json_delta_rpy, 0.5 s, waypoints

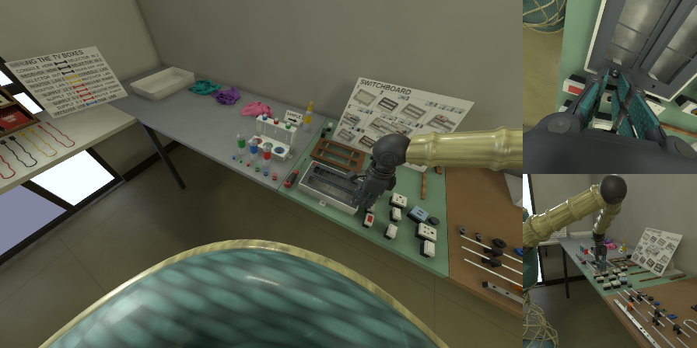R 547 -226 57, -2 -13 -99, 99 -15 0, 17. Base. Camera 123 23 601, 60 20 -77, 31 -95 0

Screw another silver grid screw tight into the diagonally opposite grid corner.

{"arm": {"position": {"x": 11.7, "y": 2.5, "z": 1.1}, "rotation": {"roll": 0.1, "pitch": 0.0, "yaw": 36.1}, "grip": 0.13}}
